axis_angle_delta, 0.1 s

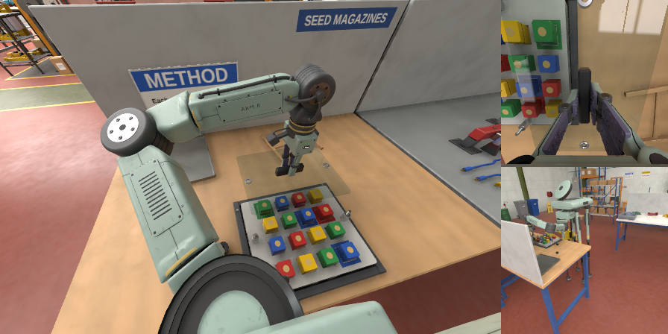R 549 -210 112, 0 0 -100, 100 3 0, 18. Base. Camera 235 -17 497, 66 -14 -74, -21 -98 0

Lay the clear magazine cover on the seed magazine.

position: -0.1 0.0 0.2; rotation: -0.46 -0.89 -0.04 0.1; gripper: 0.7
base: -2.2 0.2 0.0
